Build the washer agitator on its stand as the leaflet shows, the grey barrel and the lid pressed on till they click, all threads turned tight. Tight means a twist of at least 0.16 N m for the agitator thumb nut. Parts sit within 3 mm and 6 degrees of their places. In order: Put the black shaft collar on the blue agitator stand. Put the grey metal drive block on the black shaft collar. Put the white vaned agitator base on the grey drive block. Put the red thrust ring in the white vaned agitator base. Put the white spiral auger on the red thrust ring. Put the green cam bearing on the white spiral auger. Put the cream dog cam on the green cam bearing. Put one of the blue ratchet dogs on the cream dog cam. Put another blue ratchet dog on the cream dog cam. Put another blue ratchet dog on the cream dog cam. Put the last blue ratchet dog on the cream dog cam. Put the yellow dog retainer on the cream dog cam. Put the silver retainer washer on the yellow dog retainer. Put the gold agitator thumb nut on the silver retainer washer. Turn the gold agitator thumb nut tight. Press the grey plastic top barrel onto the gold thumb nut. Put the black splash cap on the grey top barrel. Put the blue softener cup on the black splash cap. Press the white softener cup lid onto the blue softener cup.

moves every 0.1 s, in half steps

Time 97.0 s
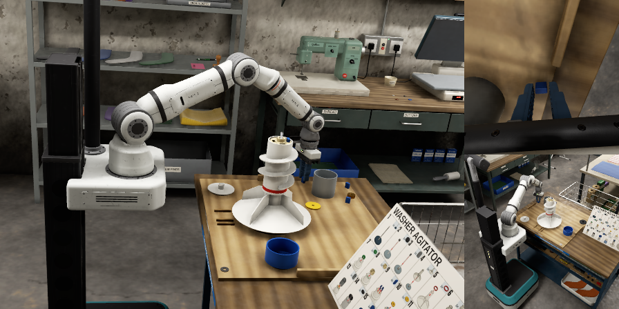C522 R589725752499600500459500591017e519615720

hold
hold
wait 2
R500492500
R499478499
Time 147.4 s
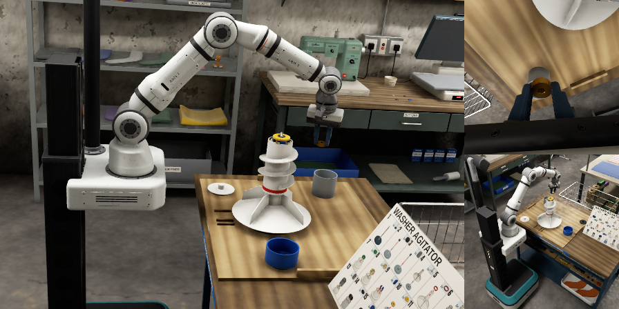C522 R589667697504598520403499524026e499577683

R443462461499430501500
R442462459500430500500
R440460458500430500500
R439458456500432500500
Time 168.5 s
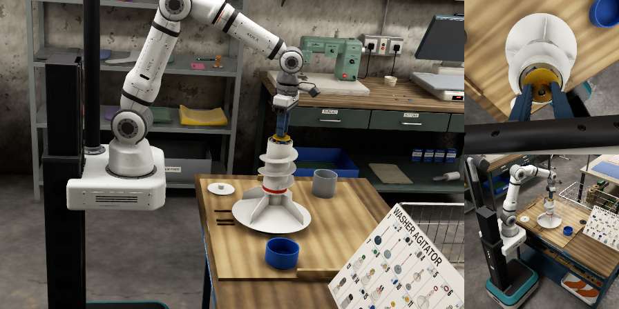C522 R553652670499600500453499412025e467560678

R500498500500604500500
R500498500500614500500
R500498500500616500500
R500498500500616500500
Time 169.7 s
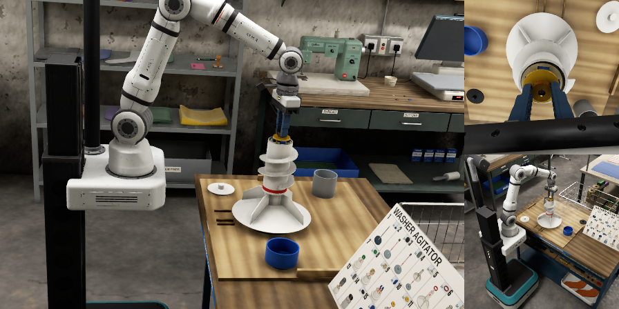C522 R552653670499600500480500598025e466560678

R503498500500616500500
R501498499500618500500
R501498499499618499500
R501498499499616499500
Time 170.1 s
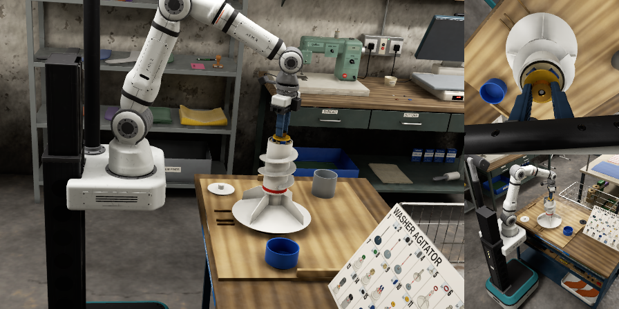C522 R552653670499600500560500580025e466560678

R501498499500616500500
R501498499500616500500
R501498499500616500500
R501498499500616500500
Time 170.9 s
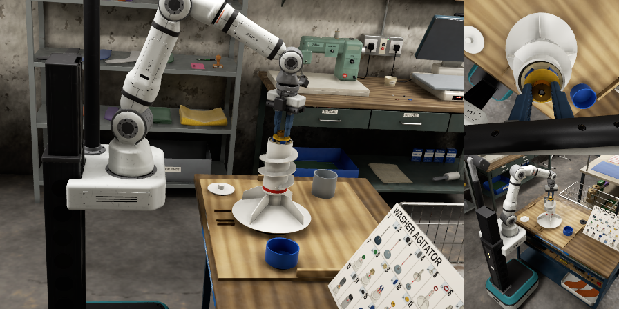C522 R552653670500600500574500432025e467560678

R499498499500592500500
R499498499500546500500
hold
hold
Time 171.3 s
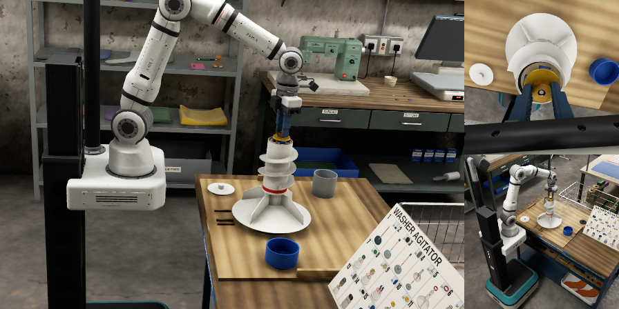C522 R553653670500600500540500408025e466560678

R499498499500500500510
R499498499500500500508
hold
hold
R500500500500492500500
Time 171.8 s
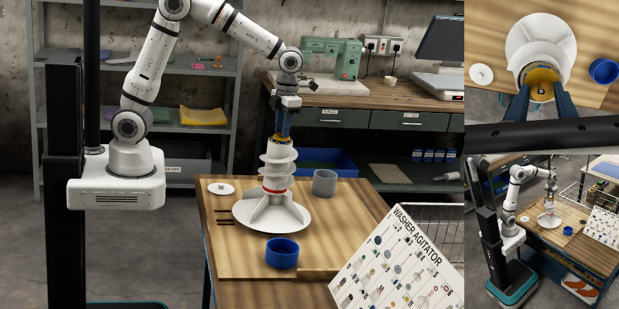C522 R552652669500600500540500408033e466560678

R501500501499454501500
R500500500499412501500
R500500500500388500500
R500500500501384501500
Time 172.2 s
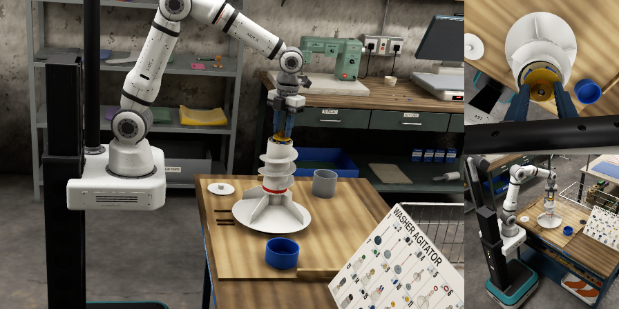C522 R553653670500600499581500441033e467560678

R500500500501384501500
R500500500500384500500
R500500500500384500500
R499498501500384500500
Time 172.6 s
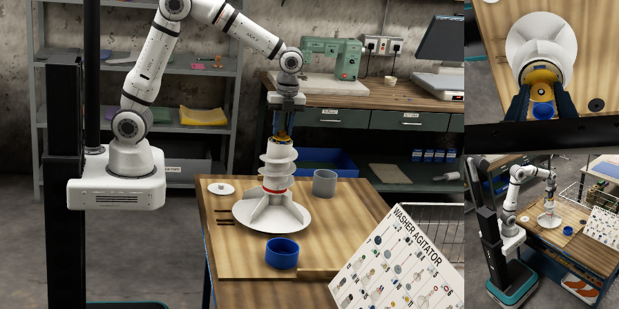C522 R552653670499600499598501520033e467560678

R500500500500384500500
R500500500500384500500
R499500499501384501500
R500500500501382501500
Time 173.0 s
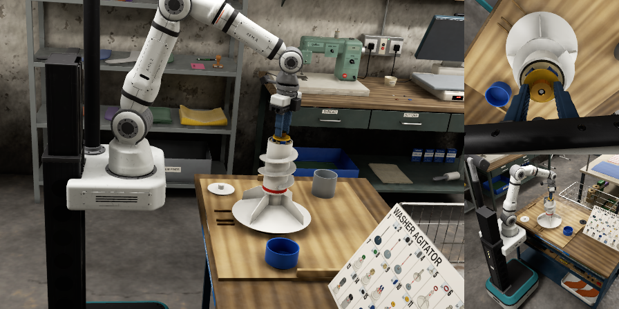C522 R552653670499600500551501586033e467560678

R500500500500382500500
R500498500500384500500
R500498500500384500500
R500500500500384500500
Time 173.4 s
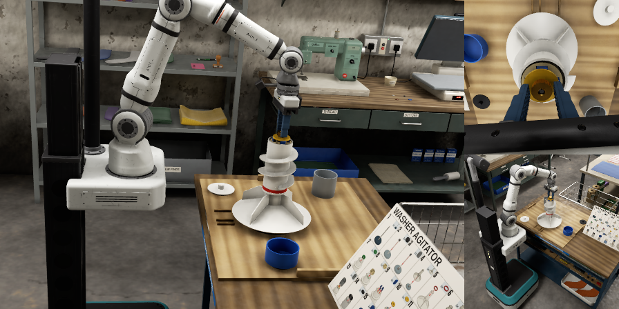C522 R552652670499600500470500595033e467560678

R500500500500384500500
R500500500500384500500
R500500500500384500500
R500500500500384500500
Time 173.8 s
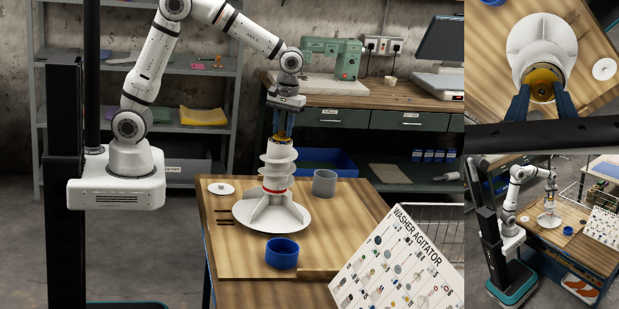C522 R553653670499600500409499541033e467560678

R500498500500384500500
R500500500500384500500
R500500500500384500500
R500500500500382500500
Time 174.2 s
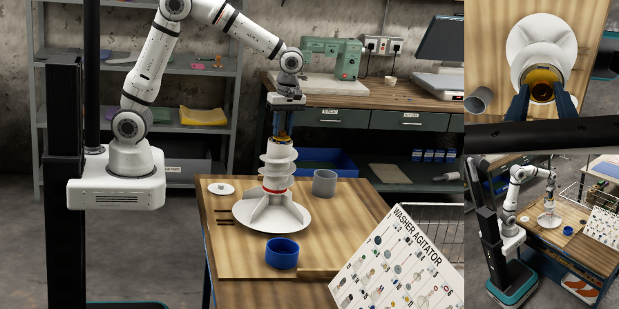C522 R553653670499600500408499460033e467560678

R500498500500382500500
R500500500500392500500
R500500500500430500500
hold
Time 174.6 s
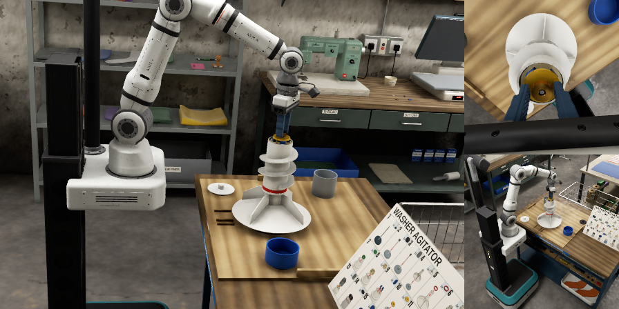C522 R553653670499600499457499410033e467560678

hold
R499500499500500500487
hold
hold
hold
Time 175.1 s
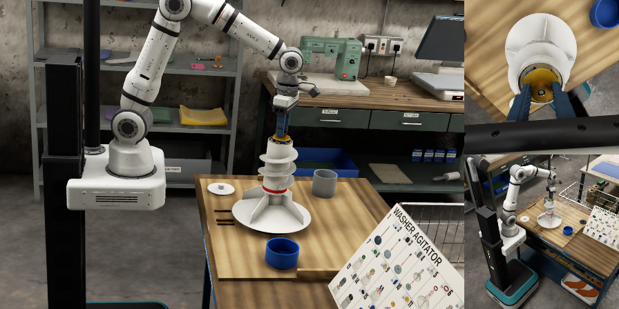C522 R553653670499600499459499409026e467560678

hold
hold
R500498500500508500494
R500498500500548500500
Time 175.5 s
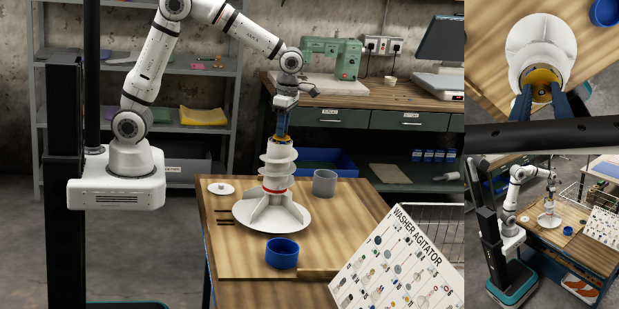C522 R553653670499600499454499411026e467560678

R500498500500590500500
R500500500500612500500
R500500500500616500500
R500498500500616500500
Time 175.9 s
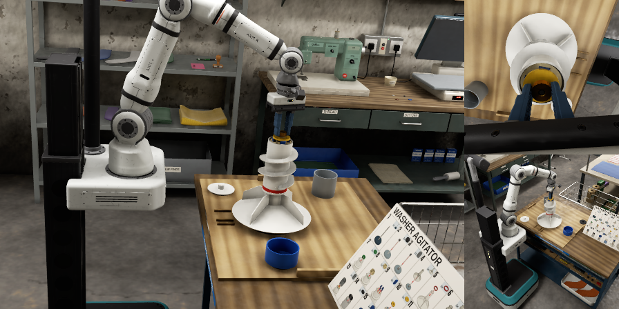C522 R552653669499600500405499470026e467560678

R500498500500616500500
R500498500499616499500
R500498500499616499500
R501498501500616500500
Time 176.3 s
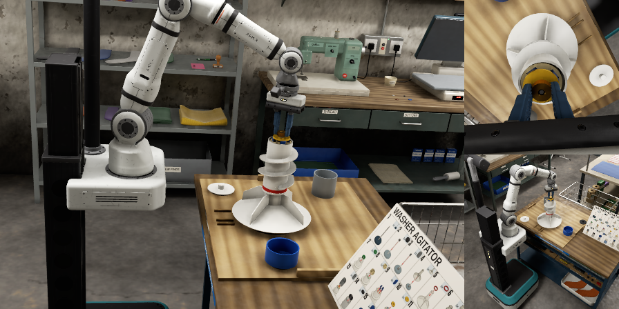C522 R552653670500600499414500551025e467560678

R500500500500616500500
R500500500500616500500
R500500500500618500500
R500500500500618500500
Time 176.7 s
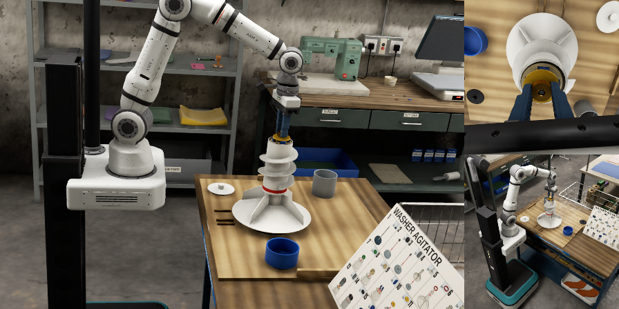C522 R552653670499600500480500598025e467560678

R500500500500616500500
R501500499500616500500
R501500499499616499500
R501500499499616499500
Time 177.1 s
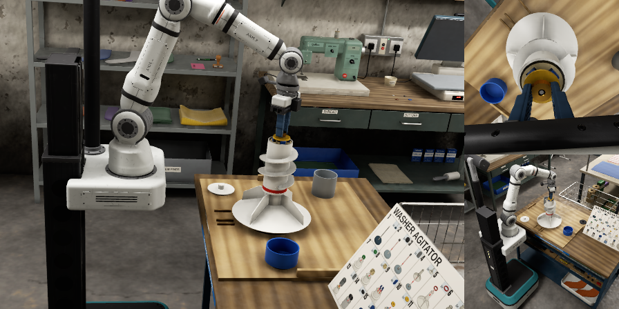C522 R552653670499600500559501580025e467560678

R501500499500616500500
R501500499500618500500
R501500499499618499500
R501500499499616499500
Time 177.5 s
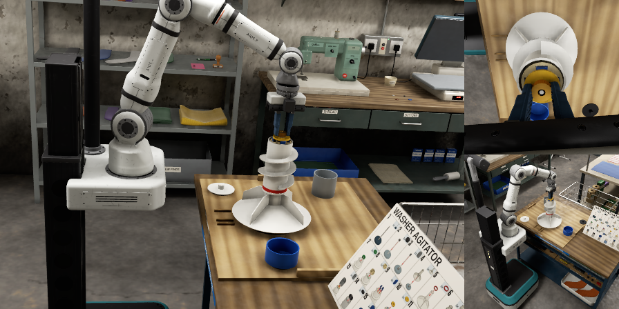C522 R552653670499600500600501509025e467560678

R501500499500616500500
R501500499500616500500
R500500500499616499500
R500500500500616500500
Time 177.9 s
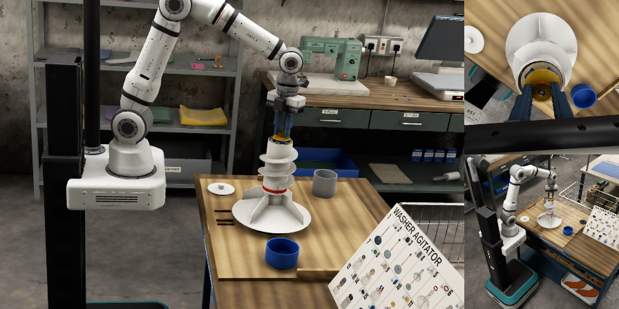C522 R552653670499600500574500433025e467560678

R500500500500610500500
R500500500500570500500
R500500500500528500500
hold
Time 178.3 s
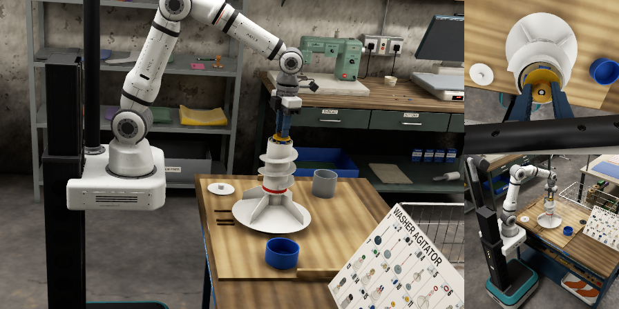C522 R552653670500600500540500408025e467560678

hold
R500498500500500500510
R500498500500500500508
hold
hold
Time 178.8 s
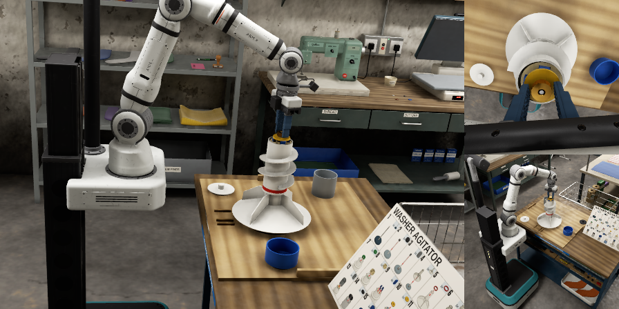C522 R552653670500600500540500408033e467560678

R500500500500492500500
R500500500500452500500
R500500500500410500500
R500500500500388500500
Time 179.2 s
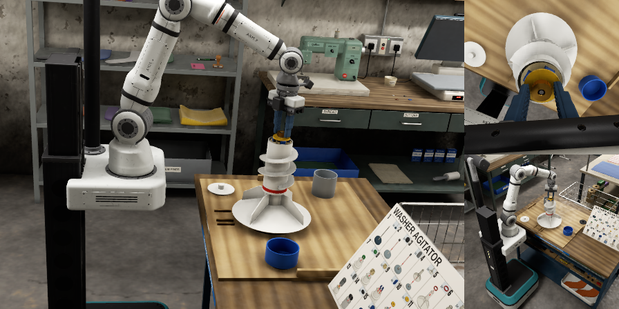C522 R553653670500600500574500433033e467560678

R500500500500384500500
R499500499500384500500
R499500499500384500500
R500500500500384500500
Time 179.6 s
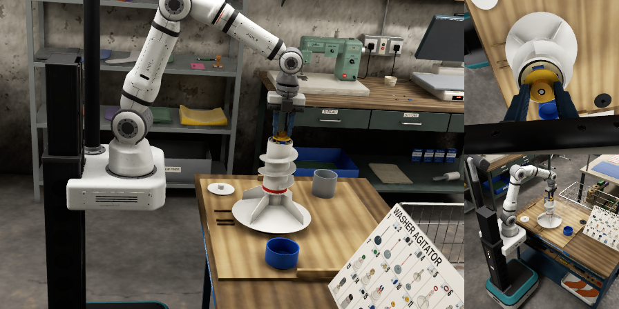C522 R552653670500600500600500510033e467560678

R500500500500384500500
R500500500500384500500
R500500500500384500500
R500500500500384500500
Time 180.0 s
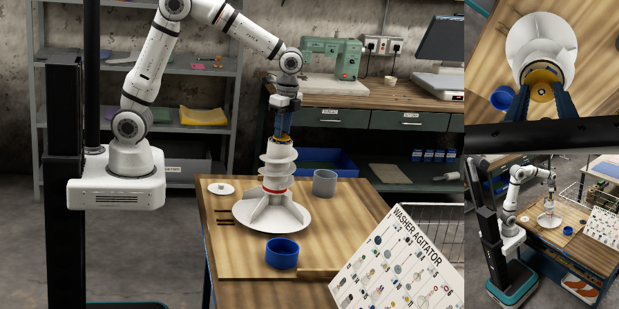C522 R553653670500600500559500580033e467560678

R500500500500384500500
R500498500499384501500
R500498500499384501500
R500500500500382500500
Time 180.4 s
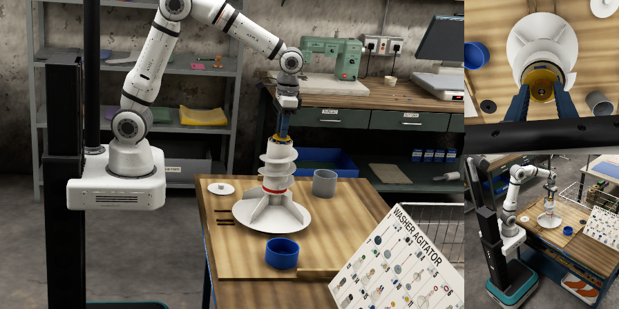C522 R553653670499600499480500598033e467560678

R500500500500382500500
R499500499500384500500
R499500501500384500500
R500500500500384500500
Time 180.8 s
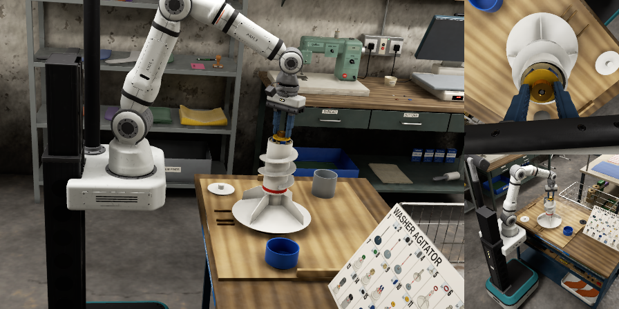C522 R552653670500600500414500550033e467560678

R500498500500392500500
R500500500500430500500
hold
R500500500500496500500
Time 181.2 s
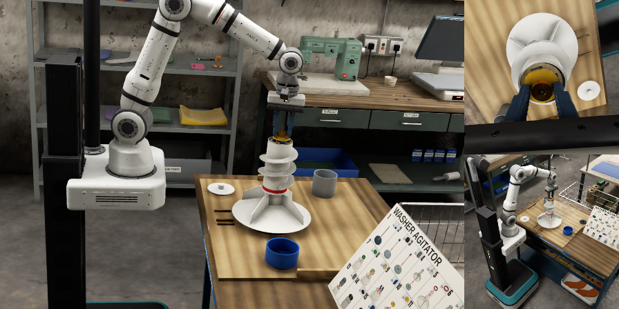C522 R553653670500600500401500511033e467560678

R500498500500500500487
hold
hold
R500500500
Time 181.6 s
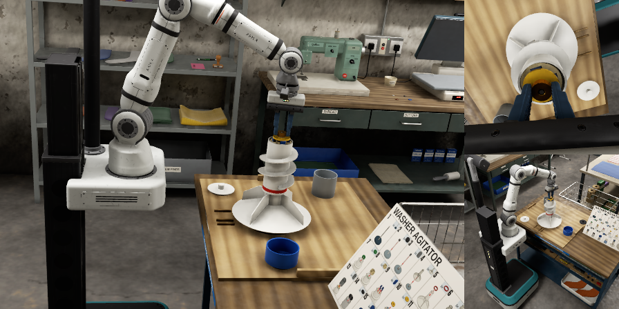C522 R552653670500600500401500511027e467560678

R500500500500508500500
R500500500500546500493
R500500500500590500500
R500500500500612500500
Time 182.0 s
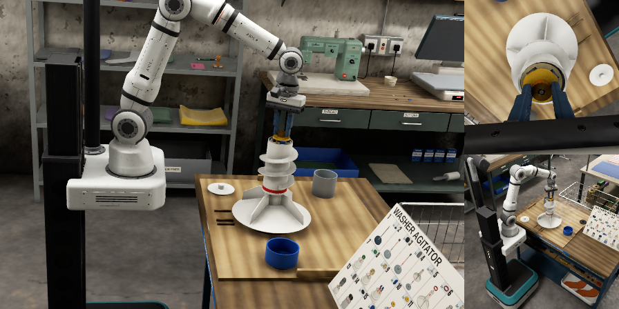C522 R552653670500600500414500551026e467560678

R500500500500616500500
R500500500500616500500
R500500500500616500500
R500500500500616500500
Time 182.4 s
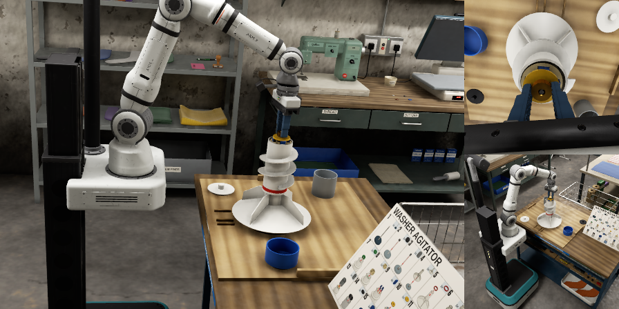C522 R552653670499600500480500598026e467560678

R500500500500616500500
R500500500500616500500
R500500500500616500500
R500500500500616500500
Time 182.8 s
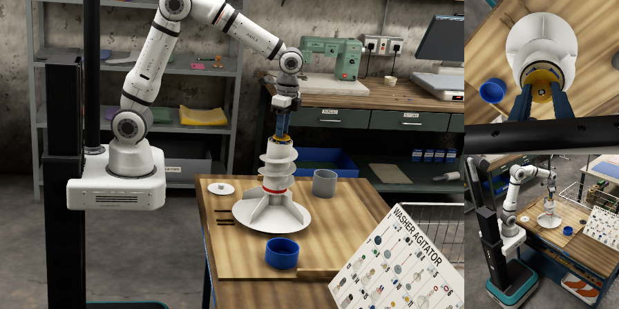C522 R552653670499600500559500581026e467560678

R500500500500608500500
R500500500500582500500
R500500500500556500500
R500500500500542500500
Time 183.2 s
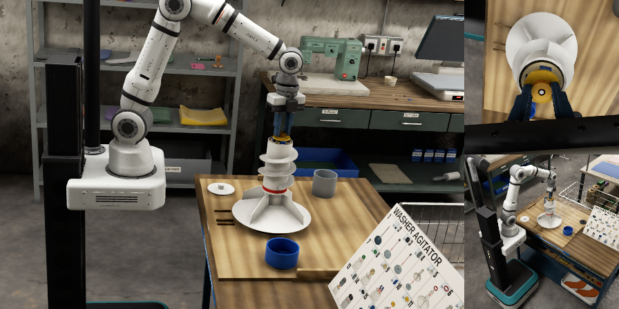C522 R552653670499600500592500538026e467560678

R500500500500540500500
R500500500500538500500
R500500500500538500500
R500500500500538500500
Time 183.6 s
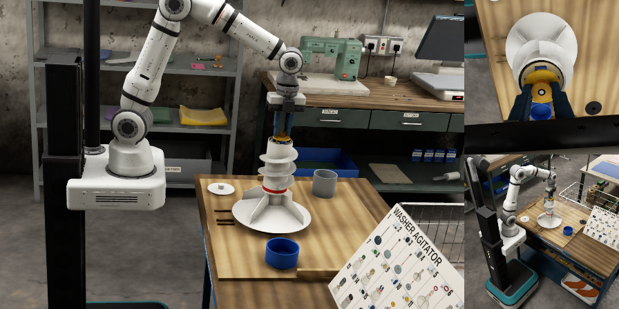C522 R552653670500600500599500511026e467560678

R500500500500538500500
R500500500500538500500
R500500500500538500500
R500500500500538500500
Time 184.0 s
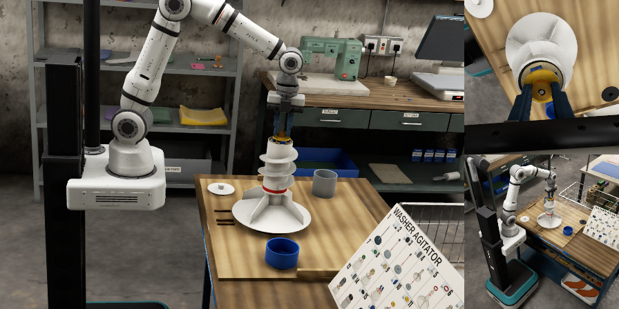C522 R552653670500600500599500484026e467560678

R500500500500538500500
R500500500500528500500
R500500500500518500500
R500500500500514500500
